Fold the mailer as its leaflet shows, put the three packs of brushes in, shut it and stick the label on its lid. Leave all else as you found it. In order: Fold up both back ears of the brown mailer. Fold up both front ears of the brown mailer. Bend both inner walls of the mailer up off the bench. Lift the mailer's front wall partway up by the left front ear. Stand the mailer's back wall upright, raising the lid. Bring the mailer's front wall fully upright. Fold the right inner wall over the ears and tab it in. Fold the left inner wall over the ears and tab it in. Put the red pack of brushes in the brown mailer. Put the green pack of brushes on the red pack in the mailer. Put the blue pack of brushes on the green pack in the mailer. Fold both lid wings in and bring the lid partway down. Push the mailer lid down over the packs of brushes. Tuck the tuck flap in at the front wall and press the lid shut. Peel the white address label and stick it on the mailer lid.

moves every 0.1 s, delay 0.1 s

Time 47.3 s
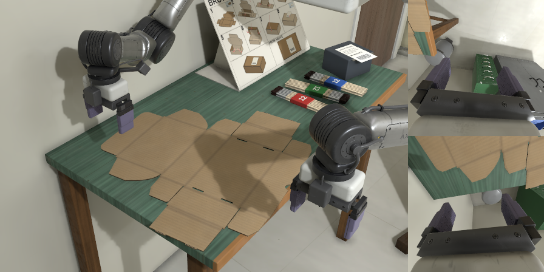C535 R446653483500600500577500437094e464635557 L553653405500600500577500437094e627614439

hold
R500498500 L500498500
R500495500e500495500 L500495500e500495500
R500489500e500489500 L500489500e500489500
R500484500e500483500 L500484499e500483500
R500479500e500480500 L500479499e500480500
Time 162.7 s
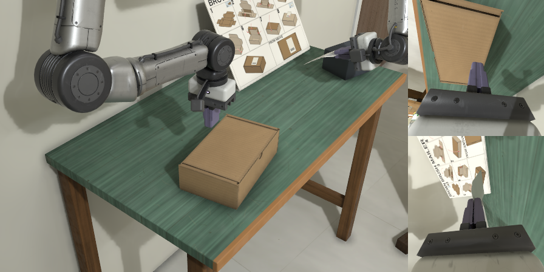C535 R593651566435535567523594473000e624564579 L504655485500600500412500548000e445596430

R455502451503492503500
R456502451503493504500
R456502450503493504500
R456502450503492503500
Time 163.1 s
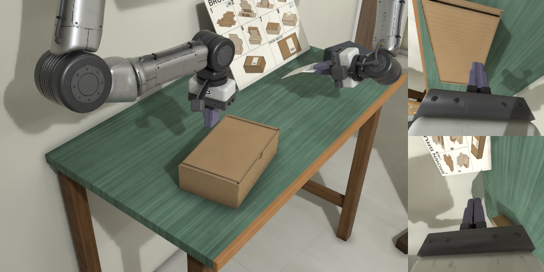C535 R574652545426529561521596480000e619575571 L504655485500600500412500548000e445596430

R456502451503492503500e479527476
R456501451503493504500e476527475
R456501450503493504500e475526472
R457502450503493503500
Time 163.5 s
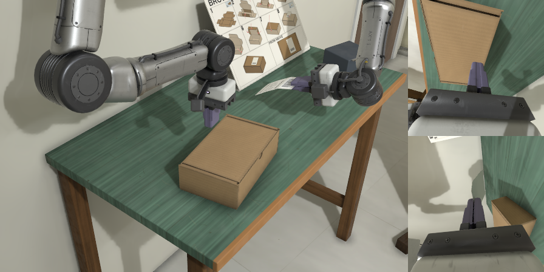C535 R556652525419522554518598487000e610586560 L504655485500600500412500548000e445596430

R458504450502493503500
R459506450501495502500
R462508448501497501500
R466510450
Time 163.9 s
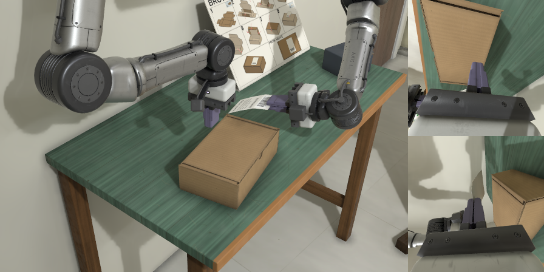C535 R538654503414518548515598491000e599595546 L504655485500600500412500548000e445596430

R473509459
R481507471
R490504484
R496502493
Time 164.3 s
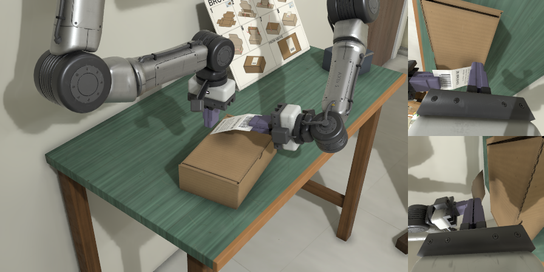C535 R527658488414517548515599492000e588600529 L504655485500600500412500548000e445596430

hold
R500501500
hold
hold
R501507499 L502504505
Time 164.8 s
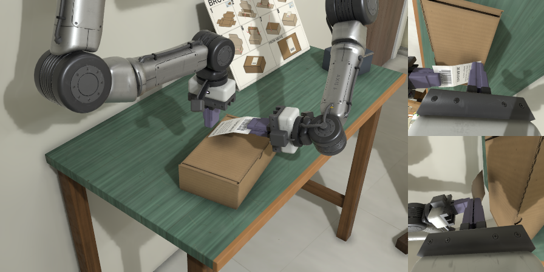C535 R527658487414517547515598492000e587600526 L504655485500600500412500548000e445596430

R503514499 L504509511
R503518498 L507516519
R503519499 L510522524
R503517499 L511527523
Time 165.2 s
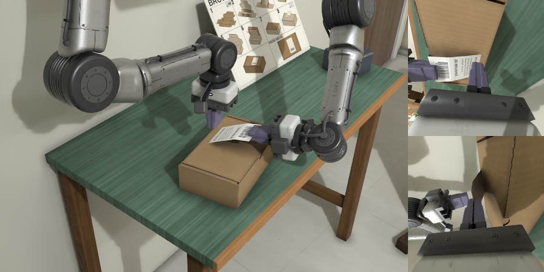C535 R528664486414517547515599492000e584600523 L506660491500600500412500548000e447598434

R502513499 L509528518
R501508499 L505523509
R499504500 L501517502
R500502500 L500512499
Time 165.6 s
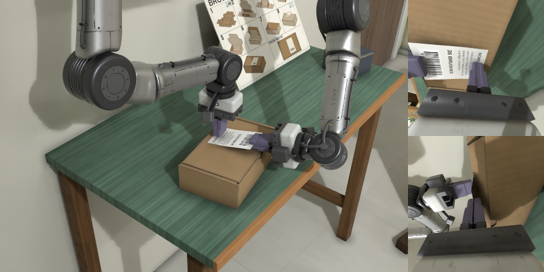C535 R528669486414517547515599492000e580600518 L509671497500600500412500548000e453602442

R500501500500500500512 L500507500
L500504500
hold
hold
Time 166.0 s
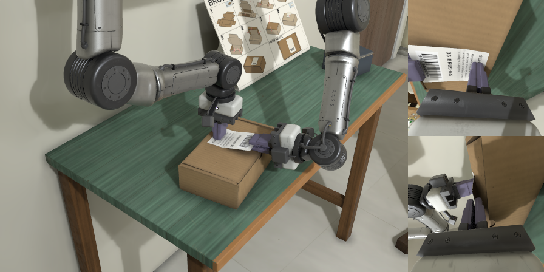C535 R528669486414517547515599492008e579600518 L509673497500600500412500548000e454602442

R501500500
R505499498
R510498495
R518497491
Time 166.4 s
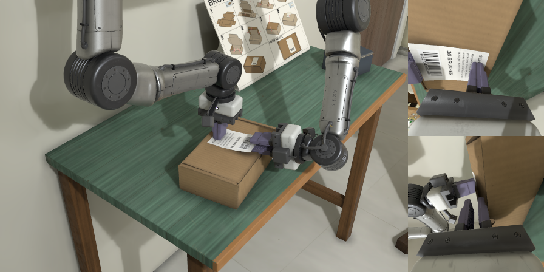C535 R529669485414517547515599492012e580600518 L509673497500600500412500548000e454602442

R524494488
R530488484 L500500500
R532481484500500500538 L501497499
R529475485e521493504 L509497495
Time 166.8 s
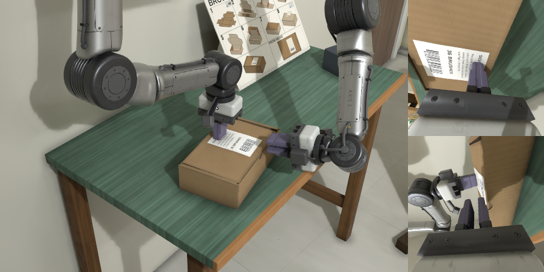C535 R540665479414517547515598492012e584598514 L509673497500600500412500548000e454602442

R523473488 L517500491
R515478492 L514505493
R509485496 L505507497
R502492499 L499501500
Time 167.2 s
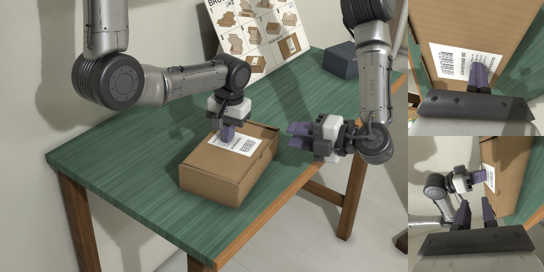C535 R549655475414518547515598491029e592595516 L514673494500600500412500548000e457602441

L501497499
L509496495e503500500
L516499491
L513505493
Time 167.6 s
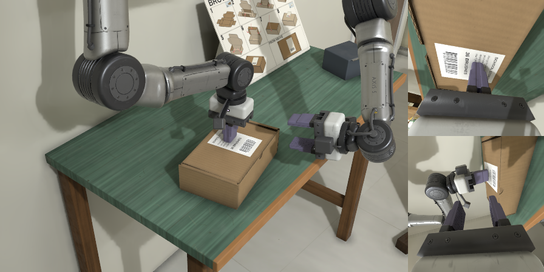C535 R549654475414517547515598492050e594595517 L517672493500600500412500548000e458602441

L505508496
L500501500
L501497500
L509496495
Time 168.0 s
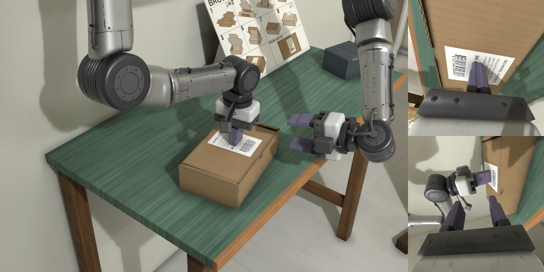C535 R549654475414517547515599492050e593595517 L519673491500600500412500548000e460602441

L516499492
L514505493
L505508497
L499501500
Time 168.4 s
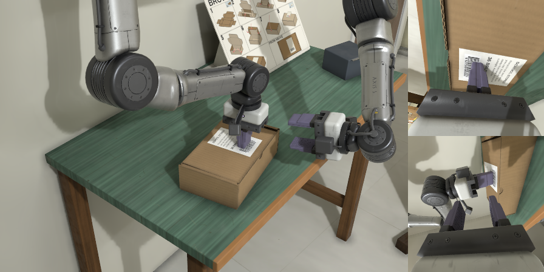C535 R549654475414517547515598492050e593595517 L524673489500600500412500548000e463602440

L501496499
L509496495
L516499491
L514505493
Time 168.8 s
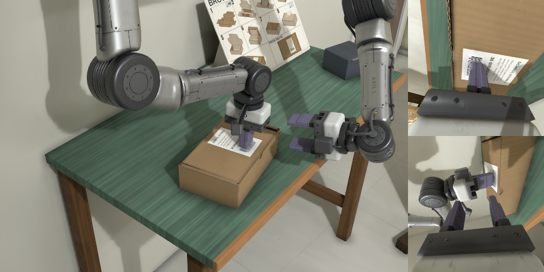C535 R549654475414517547515599492050e593595517 L526672487500600500412500548000e464602439

L506508498
L499506501
L499506501
hold
hold
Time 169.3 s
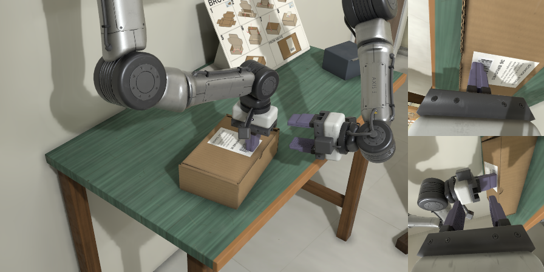C535 R549654475414517547515598491050e593595517 L529673486500600500412500548000e467601439

L497490498500500500540
L494474494500500500540e488497488
L486463481500500500540e479492478
L478463470500500500540
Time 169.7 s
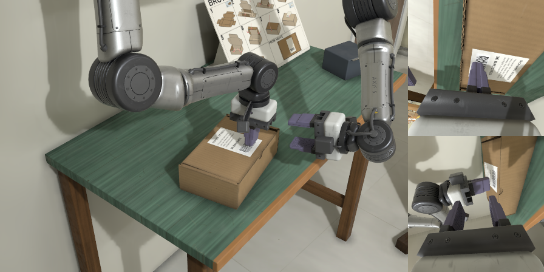C535 R549654475414517547515598492050e594595517 L527667484500600500412500548000e465601437

L474465464500500500540
L474468465500500500539
L479474472
L484481479
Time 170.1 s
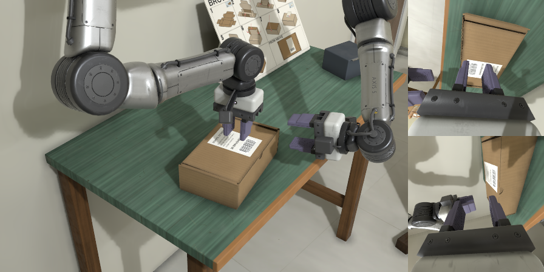C535 R549654475414517547515598492050e593595517 L517652470500600500412500548034e453594423

L491489488
L496495494
hold
hold
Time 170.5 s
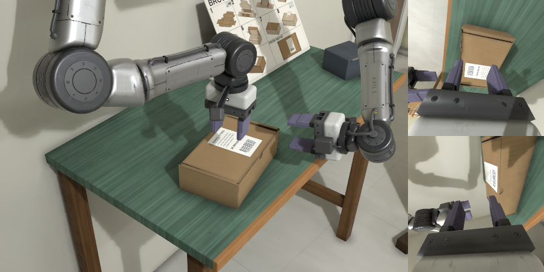C535 R549654475414517547515598492050e593595517 L514648466500600500412500548050e448590418

hold
hold
hold
hold
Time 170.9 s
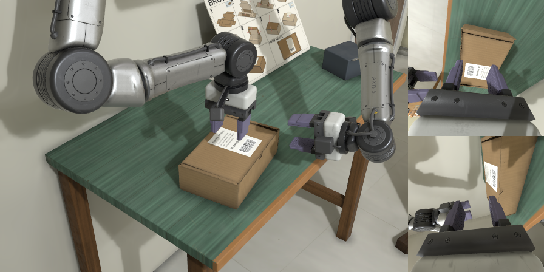C535 R549654475414517547515598492050e593595517 L514648466500600500412500548050e448590418

hold
hold
hold
hold
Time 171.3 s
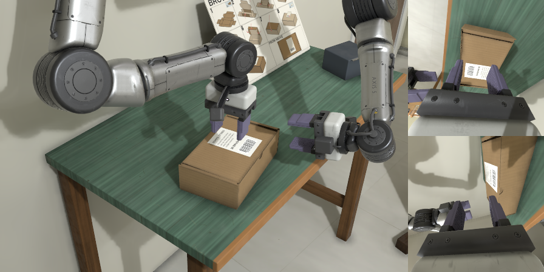C535 R549654475414517547515598492050e593595517 L514648466500600500412500548050e448590418

done
